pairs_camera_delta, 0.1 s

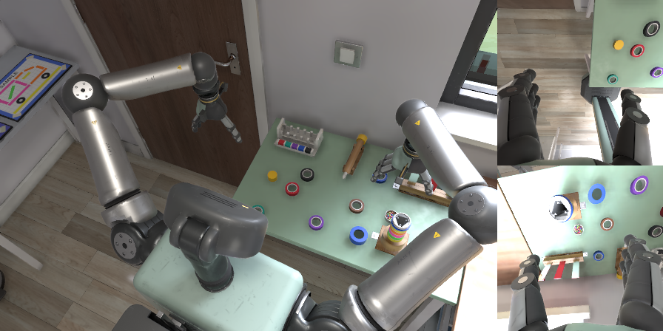R 435 44 1147, 10 57 82, -87 -35 35, 126, tips 0 -75 145, 23 74 147, 0 74 147, -23 74 147. L -98 -110 1284, 10 57 82, 87 35 -35, 126, tips 0 76 145, 23 -74 147, 0 -74 147, -23 -74 147. Base. Camera 1250, -10 -56 -82

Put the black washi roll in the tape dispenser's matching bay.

R: position x=-1 y=+1 z=-2 rotation rx=+0.1 ry=+0.0 rz=+0.0 | L: position x=-1 y=+1 z=-2 rotation rx=+0.1 ry=+0.0 rz=+0.0 | base forward=+34 left=+3 turn_left=-0.1
